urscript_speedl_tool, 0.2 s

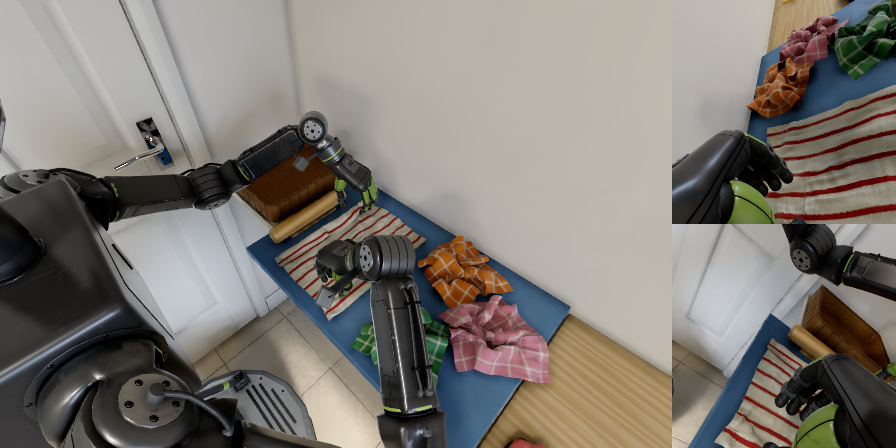R -29 569 379, -4 100 5, -63 -7 77, 34, tips 15 22 125, 21 71 125, 4 72 125, -13 72 122, -28 74 109. L 19 581 622, -1 100 0, -91 0 41, 35, tips 15 -22 124, 21 -72 126, 4 -72 125, -13 -73 122, -27 -75 109. Base. Camera 669, -3 72 69, 100 4 0

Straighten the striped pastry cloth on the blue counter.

speedl(in_tool([0.005, 0.005, 0.036, 0.07, 0.00, -0.04]), a=5) # right
rq_move(164) # right
set_thumb([0.000, 0.000, 0.000]) # right
set_index([0.000, 0.000, 0.000]) # right
set_middle([0.000, 0.000, 0.000]) # right
set_ring([0.000, 0.000, 0.000]) # right
set_little([0.000, 0.000, 0.000]) # right
speedl(in_tool([-0.007, -0.139, 0.023, -0.01, -0.01, -0.34]), a=5) # left
rq_move(159) # left
set_thumb([0.000, 0.000, 0.000]) # left
set_index([0.000, 0.000, 0.000]) # left
set_middle([0.000, 0.000, 0.000]) # left
set_ring([0.000, 0.000, 0.000]) # left
set_little([0.000, 0.000, 0.000]) # left
set_base([0.000, 0.000, 0.00])
